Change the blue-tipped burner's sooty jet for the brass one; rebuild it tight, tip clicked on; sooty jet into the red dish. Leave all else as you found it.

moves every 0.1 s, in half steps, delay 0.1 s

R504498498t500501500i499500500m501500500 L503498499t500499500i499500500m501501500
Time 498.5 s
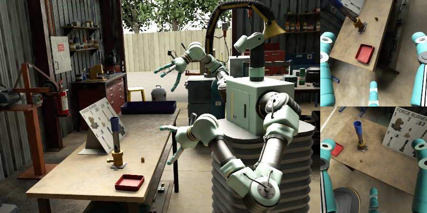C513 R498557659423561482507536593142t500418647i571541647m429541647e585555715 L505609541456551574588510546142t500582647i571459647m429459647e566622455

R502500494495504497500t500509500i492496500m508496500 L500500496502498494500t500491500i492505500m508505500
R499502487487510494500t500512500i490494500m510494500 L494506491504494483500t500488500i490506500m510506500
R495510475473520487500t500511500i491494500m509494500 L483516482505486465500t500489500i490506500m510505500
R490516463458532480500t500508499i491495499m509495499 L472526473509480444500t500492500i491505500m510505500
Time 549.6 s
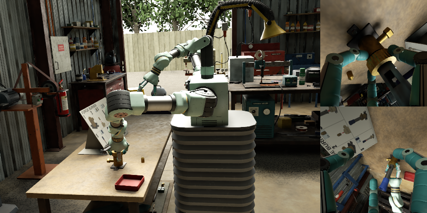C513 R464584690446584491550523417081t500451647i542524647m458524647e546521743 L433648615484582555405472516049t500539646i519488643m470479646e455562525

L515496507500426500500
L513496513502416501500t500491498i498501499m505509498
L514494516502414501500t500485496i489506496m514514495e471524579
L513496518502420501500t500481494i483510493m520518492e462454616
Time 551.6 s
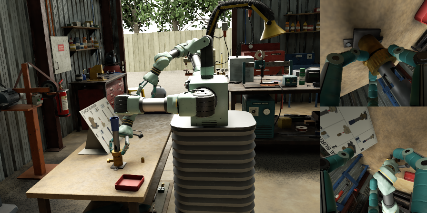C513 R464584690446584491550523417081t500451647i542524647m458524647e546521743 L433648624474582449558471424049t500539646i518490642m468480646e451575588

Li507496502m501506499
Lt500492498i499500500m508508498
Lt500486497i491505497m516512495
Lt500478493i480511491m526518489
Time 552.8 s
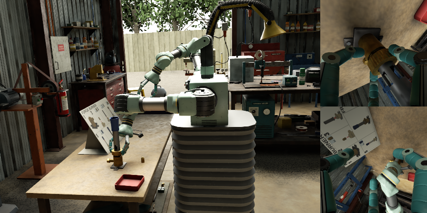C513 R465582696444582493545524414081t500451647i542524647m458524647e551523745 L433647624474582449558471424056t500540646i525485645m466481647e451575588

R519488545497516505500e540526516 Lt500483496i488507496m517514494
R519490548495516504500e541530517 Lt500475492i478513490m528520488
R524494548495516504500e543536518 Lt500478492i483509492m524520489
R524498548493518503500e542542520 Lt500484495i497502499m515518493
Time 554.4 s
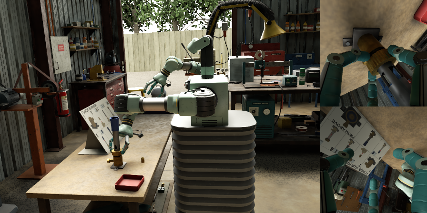C513 R475588717438577489518501402081t500451647i542524647m458524647e570561758 L433647624474582449558471424045t500538646i515492640m469479646e451575588

R484512461494488498500e441550510 Lt500492499i508495504m503511499
R480508457497486498500 Lt500493499i507496502m503508499
R480504454499486497500 Lt500494499i506497501m503507499
R479500451502484497500 Lt500495499i505497501m503506499
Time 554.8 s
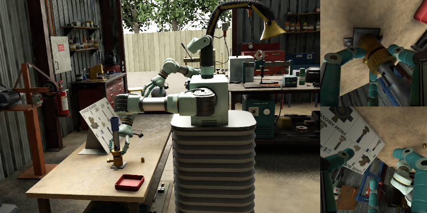C513 R472591711440578482525496403081t500451647i542524647m458524647e560570759 L433647624474582449558471424054t500539647i523487645m467480647e451575588

R482496450504484498500e426514498 Li504498501m503505499
R482492450507484497500 Lt500496499i503498501m502504499
R485488453509484496500 Lt500495499i501499500m503505499
R485486453511484498500 Lt500492498i497501499m506507498
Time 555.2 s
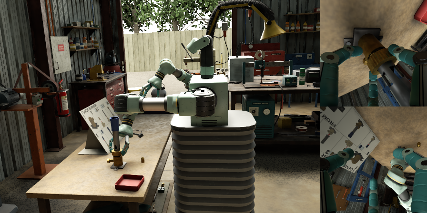C513 R468591703443579478534498406081t500451647i542524647m458524647e546576759 L433647624474582449558471424058t500539647i528484646m466479647e451575588

R486486458513486499500 Lt500490498i494503498m509509497
R489486462515488498500e473426494 Lt500490498m509510497e501502503
R491482466515488498500e481412493 Lm507510497
R495482471515490498500e484418492 Lt500492498i501500500m504509498
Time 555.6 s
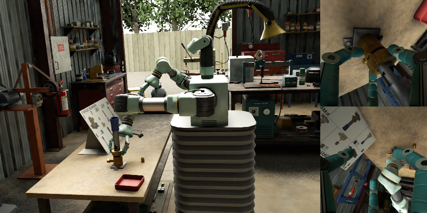C513 R465589695447582478543504410081t500451647i542524647m458524647e533575757 L433647624474582449558471424054t500539647i524486645m468479647e451575588

R496484473515492498500e473446490 Lt500494499i503498501m503508499
R495484478515492498500e468458487 Li504498501m502506499
R495484482514494500500e471464486 Lt500496499i504498501
R498484485514494500500e474466486 Lt500495499
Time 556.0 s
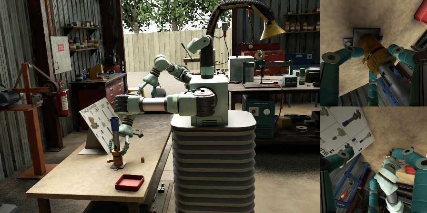C513 R464587691449584484548512413081t500451647i542524647m458524647e529562755 L433647624474582449558471424056t500539647i526485645m467479647e451575588

R501486487513496501500e479474489 Lt500493499i499501500m505508499
R502488489512496500500e483476489 Lt500489498i495503499m508510498
R501490491509498501500 Lt500487497i493504498m511512497
R500490493 Lt500490498i496502499m508511497
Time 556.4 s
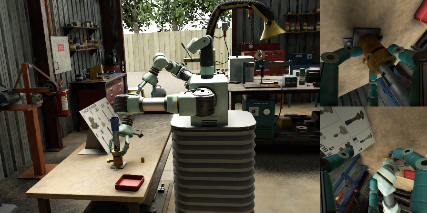C513 R463585689449585489550519416081t500451647i542524647m458524647e526556753 L433647624474582449558471424056t500539647i526485645m467479647e451575588

R500492496504500500500 Lt500493498i502499500m504509498
Lt500494499i505497502m503507499
Lt500495499i506497502m502506499
Lt500496499i504497501m502505499
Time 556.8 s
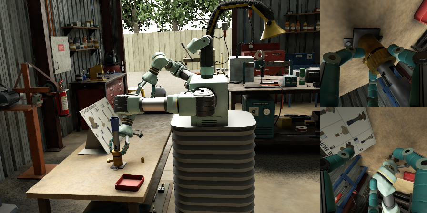C513 R463584689449586491551522417081t500451647i542524647m458524647e524555752 L433647624474582449558471424055t500539647i524486645m467479647e451575588

Li503498500
Li502499500m502505499
Lt500495499i500501500m503506499
Lt500498500i499501500m501503500
R502498494 L503496499t500501500i499500500m500499500
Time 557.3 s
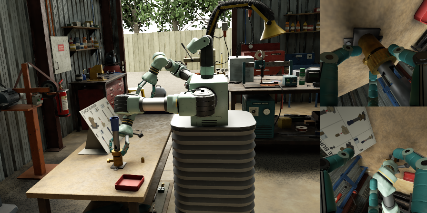C513 R463584689449586492551522417081t500451647i542524647m458524647e524555752 L433647624474582449558471424059t500539647i529484646m467479647e451575588

L506494502500504500500t500502500i501499500m498499500
L510494504500508500500t500503500i503498500m497499500
R500496496 L516492505501520498500t500503500i505497500m496498500
L525490506502532497500t500508500i511493501m493496500
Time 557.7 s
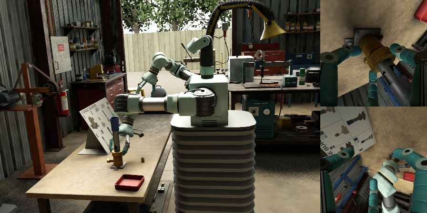C513 R463584689449586492551522417081t500451647i542524647m458524647e524554752 L434646625472582450556471422063t500542647i530483646m465478647e451574588

L535484501505550496500t500505500i510494501m494498500
L542480494505564496500m496499499
L547476485505576496500i504498500
L552476478504584498500
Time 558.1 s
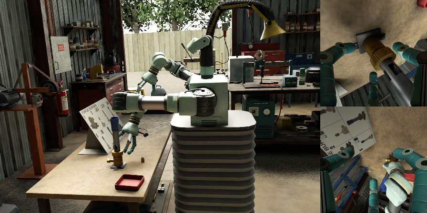C513 R463584689449586492551522417081t500451647i542524647m458524647e523554752 L440644626460584463527472408078t500548647i540477647m459476647e450571584

L549476472503590499500
R502498497 L541476465498590499500
L526478455498590496500
L511480445496590491500e497468363
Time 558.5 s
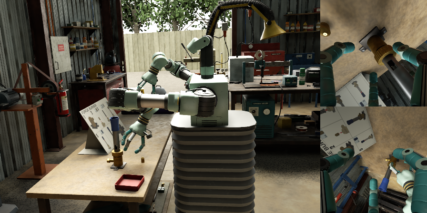C513 R463584688449586491551522417081t500451647i542524647m458524647e523554752 L447640622447584490475473407080t500548647i541476647m459476646e448565572

L497482434498592489500e510476328
L489482429499594490500e527484306
R496498483500500496500 L484484425503594492500e548494295
R488498466501500491500 L481482426506594499500e567498298
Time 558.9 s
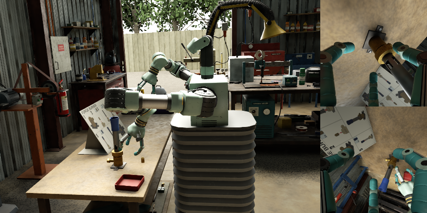C513 R463584688449586491551522417081t500451647i542524647m458524647e523555752 L447637611455588517427475437080t500548647i541476647m459476646e449560545

R474502436502500485500 L481482426507594507500e582496320
R462506411505500482500 L481484426506594513500e587488349
R454506394504500479500 L478480431500594522500e579472387
R450508389505500477500 L475480434491592530500e563456427
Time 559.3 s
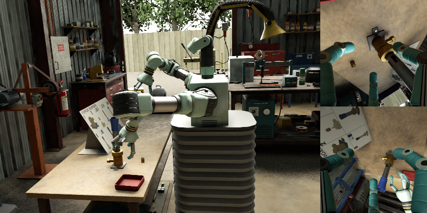C513 R458585677457590493553518417081t500451647i542524647m458524647e511550745 L444635599469585542405472487080t500548647i541476647m458476646e463559512

R451508391503500476500 L473478438480592539500e546440461
R452508393503500476500 L473476438471592546500e536430485
R455508395502500478500 L474476441467592548500
R456506398504500479500 L474476443465592547500
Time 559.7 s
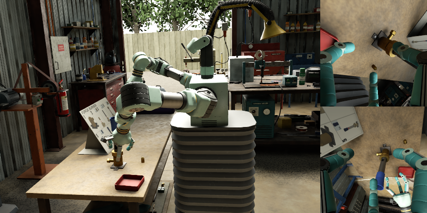C513 R448587657472596495555512417081t500451647i542524647m458524647e491545727 L439631587475585547422454542080t500548647i541476647m458476646e473550501

R456506401504500479500 L474478443465590544500
R457506404503500481500 L475478446466588542500e519474493
R458506407503498481500 L477478447467584541500e520510477
R459506408503498481500 L477478450467584536500e521534464
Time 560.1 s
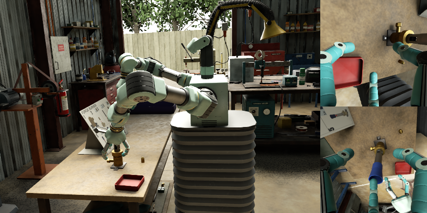C513 R441589639485599498556507417081t500451647i542524647m458524647e478542707 L434628577477587543471452583080t500548647i541476647m459476646e478541500

R459506408503500481500 L478480448467584536500e519554460
R462506414502500482500 L481482452471580531500e513554468
R471504434501500487500 L486484463477562525500e511542476
R484502459 L491488477485542516500e502530489
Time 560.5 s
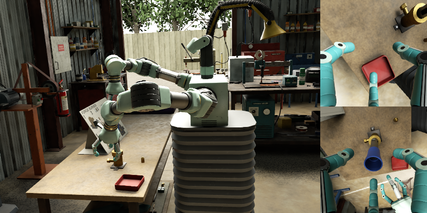C513 R433590623498600500557501418081t500451647i542524647m458524647e471541685 L429625568478590537524468592080t500548647i541476647m459476646e482548493

R494500484499500497500 Le500512496
L500494500
R502498504 L502496504499502502500
hold
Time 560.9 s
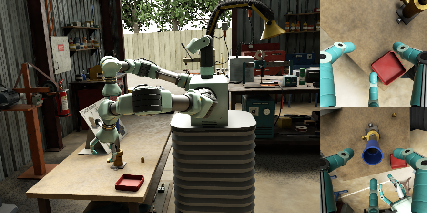C513 R431591619501600500557500418081t500451647i542524647m458524647e469542678 L428624566478591536537474589080t500548647i541476647m458476646e483551491

hold
L503498499
hold
R504498505
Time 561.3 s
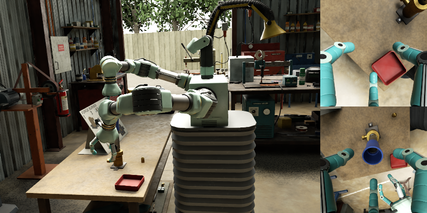C513 R431591619500600500557500418081t500451647i542524647m458524647e469542678 L428624565478591536538474589080t500548647i541476647m459476646e483551491

L505496503
hold
hold
hold
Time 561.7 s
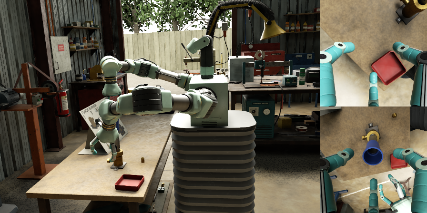C513 R431591619500600500557500418081t500451647i542524647m458524647e469542678 L428624566478591536538474589080t500548647i541476647m459476646e483551491

R503510502t500503500i498499500m502499500
R503526502t500511500i491495500m509495500
R504554505t500512500i490494500m510494500
R504576505t500512500i489494500m511494500
R504596505t500513500i489494500m511494500
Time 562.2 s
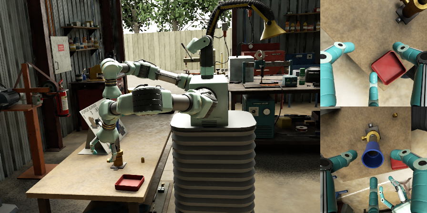C513 R431595619500600500557500418066t500460647i536521647m464521647e468545679 L428624565478591536538474589080t500548647i541476647m459476646e483551491

R504600505t500513500i489494500m511494500
R502590504t500513500i489494500m511494500
R503570502t500512500i489493500m511493500
R503546502t500504498i496497498m504497498
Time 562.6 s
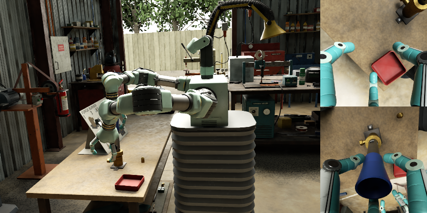C513 R431612620501600500557500418037t500475647i524514647m477514647e466556682 L428624566478591536538474589080t500548647i541476647m459476646e483551491

R506526502t500514491i481489488m519489488
R503510502t500524484i470483476m530483476
Rt500530481i466481472m534481472
Rt500531480i464480470m535480470
